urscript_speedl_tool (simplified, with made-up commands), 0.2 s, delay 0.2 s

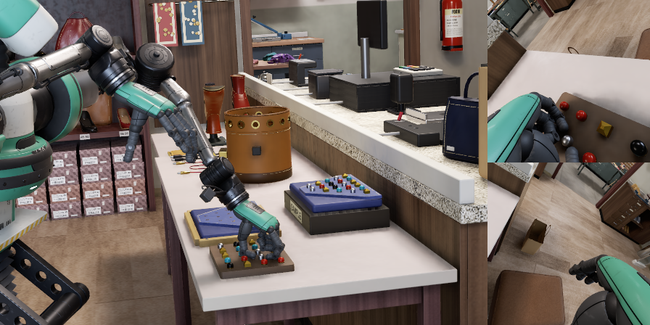R -163 261 1408, 0 100 0, 99 0 -16, 96, tips 15 -12 123, 21 106 124, 4 106 125, -13 107 122, -28 104 102. L 7 578 1746, -1 100 -1, -93 -1 36, 12, tips 18 -28 106, 17 -66 107, 6 -43 74, -10 -40 66, -21 -39 60. Camera 590, -1 20 98, 100 6 0

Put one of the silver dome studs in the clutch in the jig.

right: speedl(in_tool([0.000, 0.001, 0.000, 0.00, 0.00, 0.00]), a=5)
right: rq_move(0)
right: set_thumb([0.000, 0.000, 0.000])
right: set_index([0.000, 0.000, 0.000])
right: set_middle([0.000, 0.000, 0.000])
right: set_ring([0.000, 0.000, 0.000])
right: set_little([0.000, 0.000, 0.000])
left: speedl(in_tool([0.000, 0.000, 0.000, 0.00, 0.00, 0.00]), a=5)
left: rq_move(241)
left: set_thumb([0.006, -0.025, -0.005])
left: set_index([0.009, 0.026, -0.004])
left: set_middle([0.000, 0.000, 0.000])
left: set_ring([0.000, 0.000, 0.000])
left: set_little([0.000, 0.000, 0.000])
